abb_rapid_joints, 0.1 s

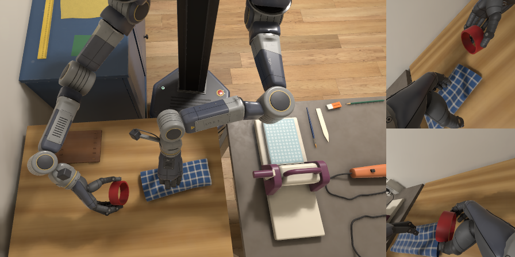R joints 36 65 -49 41 95 -76 9, 640 -205 84, -28 81 -52, 95 14 -29, 69, tips 15 5 124, 21 89 126, 4 88 125, -13 83 122, -28 85 109. L joints 3 83 -86 72 58 -83 70, 542 -56 68, -20 0 -98, -98 0 20, 85, tips 15 3 124, 21 -96 125, 4 -97 125, -13 -97 122, -28 -97 106. Torso joints 450. Base. Camera 714 11 939, -35 1 -94, -8 100 4
T_ROB_R: MoveAbsJ [35.9,64.7,-49.4,41.2,94.9,-76.4,9.3], vmax, fine, tool0;
T_ROB_R: g_MoveTo 68.6;
T_ROB_R: Set_thumb [15.2,5.1,124.4];
T_ROB_R: Set_index [21.3,89.4,125.5];
T_ROB_R: Set_middle [4.2,88.1,125.1];
T_ROB_R: Set_ring [-12.5,83.2,121.8];
T_ROB_R: Set_little [-27.6,84.9,109.3];
T_ROB_L: MoveAbsJ [2.9,83.2,-85.9,71.7,58.1,-82.5,69.7], vmax, fine, tool0;
T_ROB_L: g_MoveTo 84.7;
T_ROB_L: Set_thumb [14.7,3.1,124.1];
T_ROB_L: Set_index [21.1,-96.3,125.4];
T_ROB_L: Set_middle [3.6,-96.9,125.1];
T_ROB_L: Set_ring [-12.9,-96.7,121.7];
T_ROB_L: Set_little [-27.7,-96.7,106.3];
Set_torso [450.3];
Set_base [0.0,0.0,0.0];

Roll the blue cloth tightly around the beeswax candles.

T_ROB_R: MoveAbsJ [36.0,64.7,-49.4,41.4,94.9,-76.5,9.4], vmax, fine, tool0;
T_ROB_R: g_MoveTo 53.5;
T_ROB_R: Set_thumb [15.4,23.9,123.5];
T_ROB_R: Set_index [20.9,78.4,125.5];
T_ROB_R: Set_middle [3.9,81.2,124.5];
T_ROB_R: Set_ring [-12.6,83.0,121.8];
T_ROB_L: MoveAbsJ [5.2,83.8,-86.4,70.8,59.3,-81.0,66.8], vmax, fine, tool0;
T_ROB_L: g_MoveTo 85.4;
T_ROB_L: Set_thumb [14.7,3.3,124.0];
T_ROB_L: Set_index [21.1,-96.5,124.8];
T_ROB_L: Set_middle [3.6,-96.8,125.1];
T_ROB_L: Set_ring [-12.8,-96.9,121.7];
T_ROB_L: Set_little [-28.0,-98.0,106.0];
Set_torso [449.1];
